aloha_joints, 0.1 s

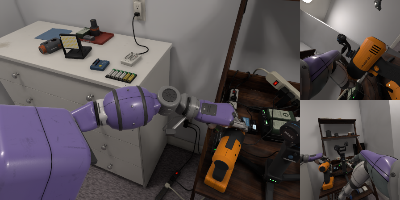R joints 15 48 109 133 101 -87 49, 310 -429 199, 71 41 -58, 69 -59 42, 96, tips 15 -12 123, 21 106 124, 4 106 125, -13 107 122. L joints 161 -15 -122 43 24 29 85, 651 -315 175, 39 -56 -73, 13 82 -56, 27, tips 15 -19 124, 15 -77 125, 6 -45 62, -10 -44 56. Torso joints 139. Camera 185 -266 654, 68 33 -66, 41 -91 -3
[2.806, -0.268, -2.129, 0.747, 0.410, 0.501, 1.483, 0.28, 0.015, -0.019, 0.124, 0.015, -0.077, 0.125, 0.006, -0.045, 0.062, -0.010, -0.044, 0.056, 0.259, 0.832, 1.898, 2.328, 1.757, -1.521, 0.849, 1.00, 0.015, -0.012, 0.123, 0.021, 0.106, 0.124, 0.004, 0.106, 0.125, -0.013, 0.107, 0.122, 0.139]

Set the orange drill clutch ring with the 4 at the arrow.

[2.808, -0.293, -2.129, 0.698, 0.308, 0.536, 1.578, 0.12, 0.017, -0.043, 0.118, 0.018, -0.050, 0.119, 0.006, -0.045, 0.062, -0.010, -0.044, 0.056, 0.258, 0.834, 1.899, 2.327, 1.758, -1.522, 0.849, 1.00, 0.015, -0.012, 0.123, 0.021, 0.106, 0.124, 0.004, 0.106, 0.125, -0.013, 0.107, 0.122, 0.139]
